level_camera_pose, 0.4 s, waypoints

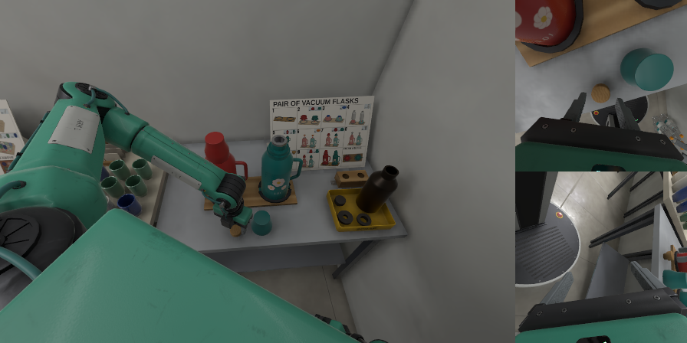R 129 741 43, -68 68 29, -44 -69 58, 110. L -75 677 326, -1 100 0, 90 1 -43, 56. Base. Head 27 50. Camera 735, 0 77 64, 100 0 0
R532685261432568529456431558110 L481669331499600500590501457056 B500500500 E500500

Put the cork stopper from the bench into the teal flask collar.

L481677332499600500590501457056
